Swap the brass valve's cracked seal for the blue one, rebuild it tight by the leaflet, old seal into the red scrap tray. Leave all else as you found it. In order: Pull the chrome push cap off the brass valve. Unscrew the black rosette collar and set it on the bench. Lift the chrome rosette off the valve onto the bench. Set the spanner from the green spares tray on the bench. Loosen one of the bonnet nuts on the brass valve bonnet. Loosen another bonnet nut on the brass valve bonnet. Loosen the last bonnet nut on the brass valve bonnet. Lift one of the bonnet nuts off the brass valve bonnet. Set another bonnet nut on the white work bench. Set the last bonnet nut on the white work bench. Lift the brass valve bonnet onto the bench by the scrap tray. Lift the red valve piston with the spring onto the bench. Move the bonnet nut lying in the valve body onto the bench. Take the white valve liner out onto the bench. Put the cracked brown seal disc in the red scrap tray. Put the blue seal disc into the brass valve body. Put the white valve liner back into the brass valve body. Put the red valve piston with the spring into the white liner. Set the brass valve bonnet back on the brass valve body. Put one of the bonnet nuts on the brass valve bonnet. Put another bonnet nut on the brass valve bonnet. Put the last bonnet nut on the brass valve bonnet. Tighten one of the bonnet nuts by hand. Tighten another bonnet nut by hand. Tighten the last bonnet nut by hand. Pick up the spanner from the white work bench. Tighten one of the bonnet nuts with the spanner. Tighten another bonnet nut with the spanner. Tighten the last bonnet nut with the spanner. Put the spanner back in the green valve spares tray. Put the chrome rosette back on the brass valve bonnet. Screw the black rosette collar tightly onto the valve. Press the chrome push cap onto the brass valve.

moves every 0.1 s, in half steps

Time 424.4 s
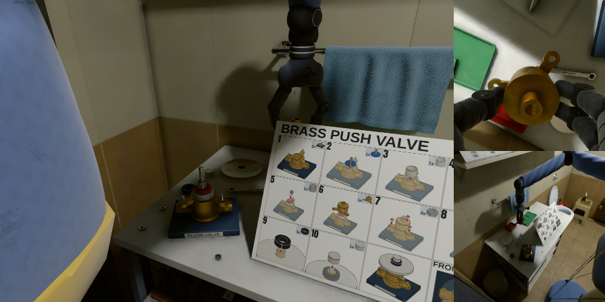C525 R540565433500600501400500499058t500460676i515540678m485540678e593439346

R411448489498524500500
R392474489498524500500
R384488487498524500500e459512543
R386494472498524500500e457492542
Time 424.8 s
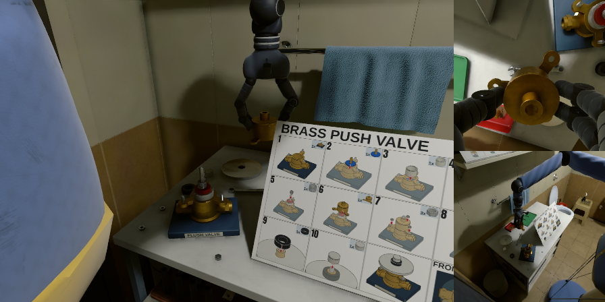C525 R517562430500600501402500518058t500460676i515540678m485540678e587438353

R393494456500522500500e461478534
R402492436500522500500e473490523
R409492422500524500500e485504514
R414494418500524502500e488514511
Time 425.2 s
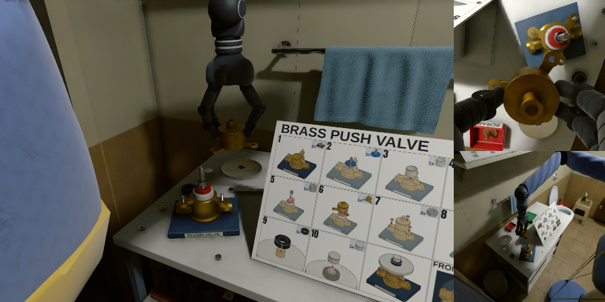C525 R497562416501600501407500536058t500460676i515540678m485540678e580436358

R420496425499522502500e485518514
R430504441498518500500e478520520
R441510459498514500500e476522520
R455510476498510500500e480514517
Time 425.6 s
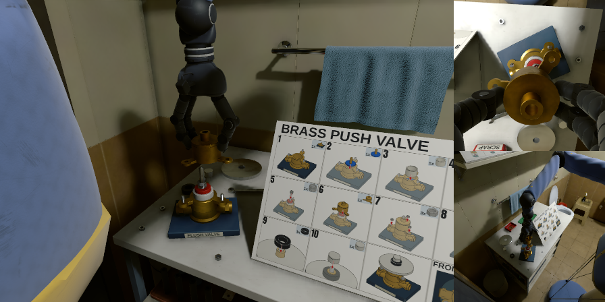C525 R483564404501600501412500548058t500460676i515540678m485540678e575440363

R470506485500506500500
R481500490
hold
hold
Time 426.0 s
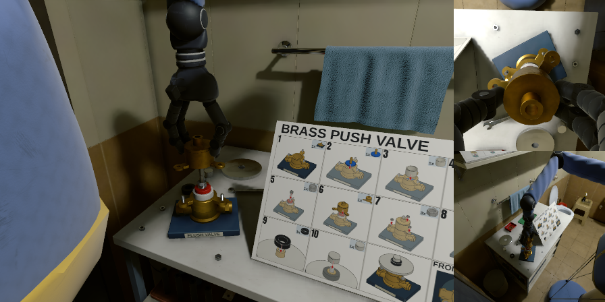C525 R480566403501600501413500549058t500460676i515540678m485540678e572441365

hold
hold
R496504499
R497516497499498502500
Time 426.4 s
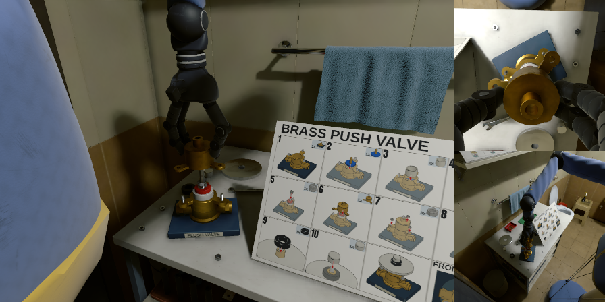C525 R480567403500600501413500549058t500460676i515540678m485540678e572442365

R499530496
R500538498500500500500
R496538499
R496530499
